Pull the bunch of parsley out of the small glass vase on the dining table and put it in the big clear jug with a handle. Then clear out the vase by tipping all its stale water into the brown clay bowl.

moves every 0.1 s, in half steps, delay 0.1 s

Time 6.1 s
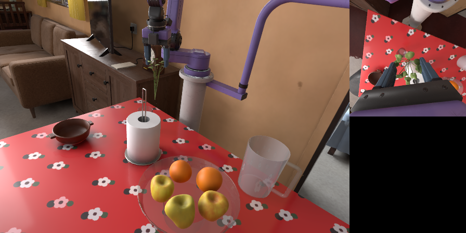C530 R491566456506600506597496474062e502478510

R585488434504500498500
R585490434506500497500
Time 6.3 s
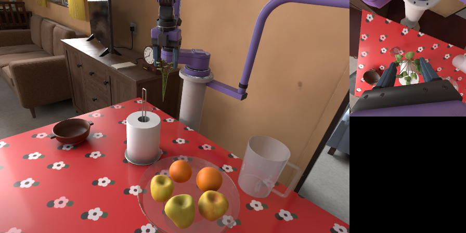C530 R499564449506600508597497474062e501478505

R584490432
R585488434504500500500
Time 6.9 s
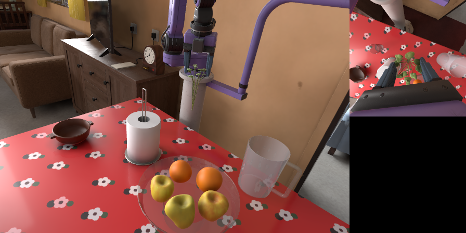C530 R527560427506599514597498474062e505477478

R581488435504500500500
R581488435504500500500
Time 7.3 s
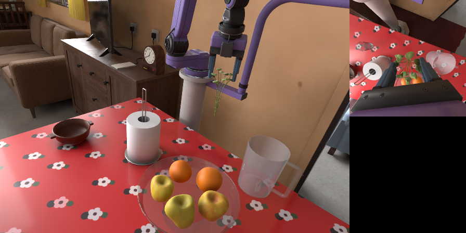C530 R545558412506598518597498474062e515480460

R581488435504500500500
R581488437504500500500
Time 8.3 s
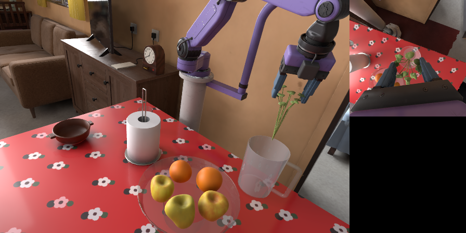C530 R581557382507596526597500474062e543497426

hold
hold
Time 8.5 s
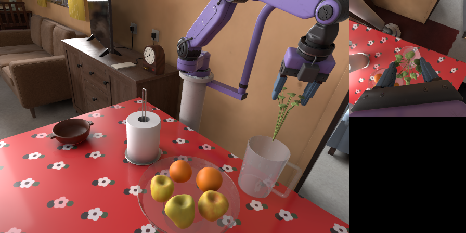C530 R581558382507597525597500474062e543497426

R498514500
R496530498
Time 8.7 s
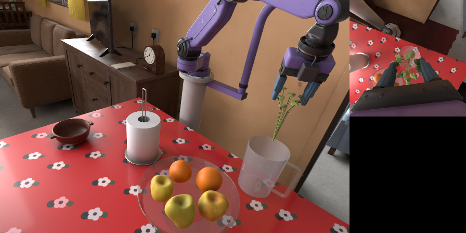C530 R581558382507597525597500474062e543497426

R496554498e497518492
R496574498
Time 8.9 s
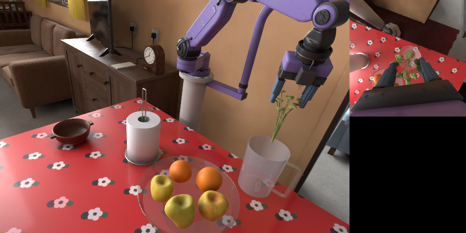C530 R581561382507597525597500474062e543497425

R496590498
R498598500
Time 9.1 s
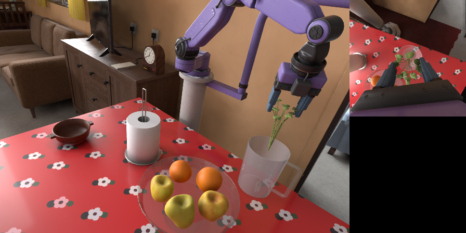C530 R580569382507596525597500474062e543500424

R498600500
R498596500
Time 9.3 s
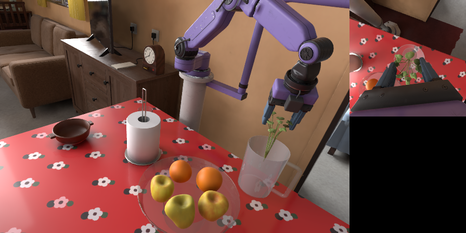C530 R580580382507596526597500474062e544503422

R500580500
R500564500
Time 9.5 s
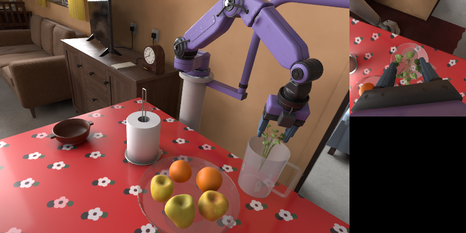C530 R580591382507596526597500474062e545507420

R500544500
R500530500
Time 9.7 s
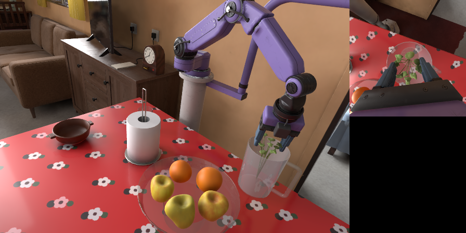C530 R580598382507596525597500474062e546510418

R500516498
R500504500
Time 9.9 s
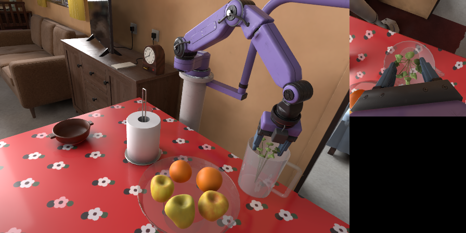C530 R580602382507597525597500474062e547512417

hold
hold
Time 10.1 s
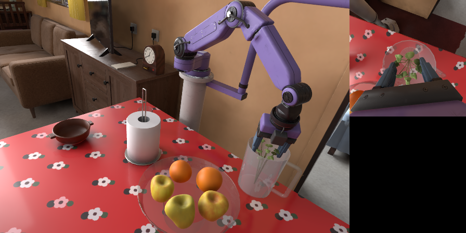C530 R580602382507597525597500474062e547512417

R500500500500500500510
hold
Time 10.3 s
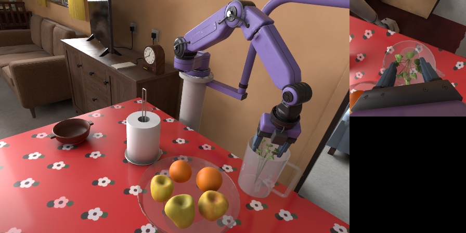C530 R580602382507597525597500474062e547512417

hold
hold
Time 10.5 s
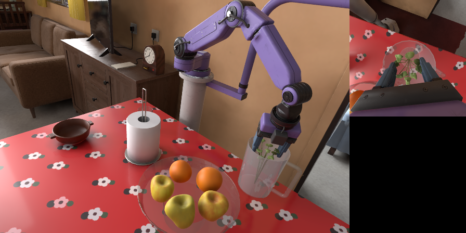C530 R580602382507597525597500474070e547512417

hold
hold
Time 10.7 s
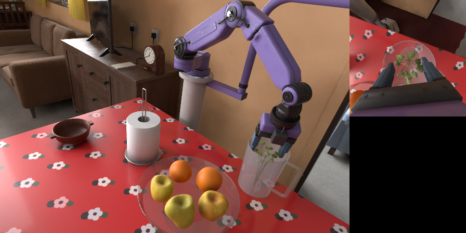C530 R580602382507597525597500474072e547512417

R500486500
R500468500
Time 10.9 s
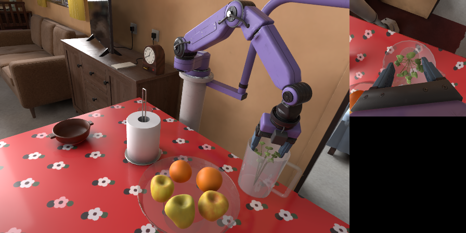C530 R580602382507597525597500474072e547512417

R498442500
R491424507502496502522e484470521
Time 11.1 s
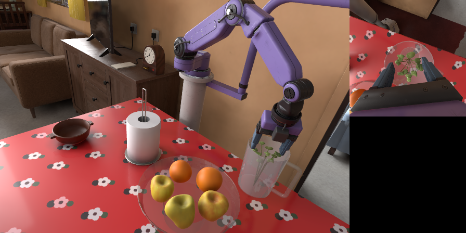C530 R580599382507597525597500474072e546510418

R467442531508486505500
R438476554513478509500
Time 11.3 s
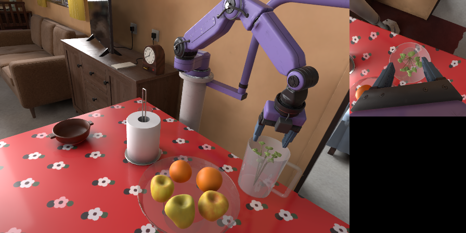C530 R579590383506596526597500475072e544507420

R424508567517472509500
R420526569517470511500
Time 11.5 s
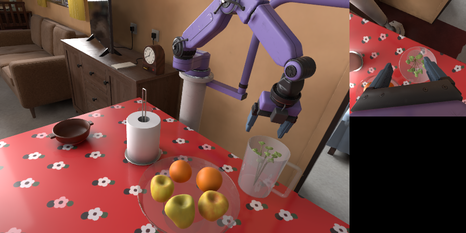C530 R573587388501595530598504483094e542503423

R418534571517470511500
R418536569519470510500
